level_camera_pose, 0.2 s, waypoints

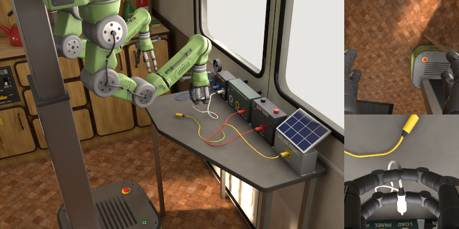R 69 741 1334, -4 100 -2, -28 0 96, 0, tips 18 -7 130, 18 4 131, -18 11 129, -18 -12 129. L -177 729 1745, 0 100 0, 44 0 -90, 126, tips 18 74 147, 18 -74 147, -18 -74 147, -18 74 147. Base. Camera 802, -3 51 86, 100 6 0
R517685583496600498472500596000t500500500i500500500m500500500r500500500 L456682686500600500544500410126t500500500i500500500m500500500r500500500 B500500500

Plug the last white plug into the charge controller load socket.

R517685583496600499471500596000t501512492i500480485m500484491r500517490
